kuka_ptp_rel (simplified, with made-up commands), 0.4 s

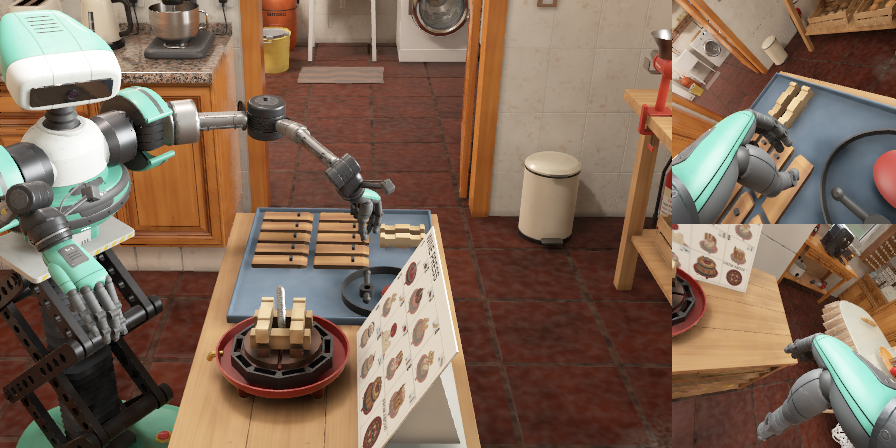R joints 69 66 -34 113 67 -92 35, 515 -303 270, 0 0 -100, 100 0 0, 96, tips 15 -12 123, 21 106 124, 4 106 125, -13 107 122, -28 104 102. L joints 95 59 -91 83 57 -106 121, 535 457 111, 1 0 -100, 18 -98 0, 30, tips 15 -24 124, 24 -69 125, 7 -69 125, -10 -40 66, -21 -39 60. Torso joints 225. Base. Camera 1516 -970 1030, -53 71 -46, 80 60 0

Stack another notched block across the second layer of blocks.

R: PTP_REL {A1 -0.06, A2 0.05, A3 0.01, A4 0.05, A5 0.01, A6 0.04, A7 0.02}
L: PTP_REL {A1 -2.39, A2 1.54, A3 -0.59, A4 -17.56, A5 2.35, A6 3.10, A7 0.83}
L: GRIP(30.2)
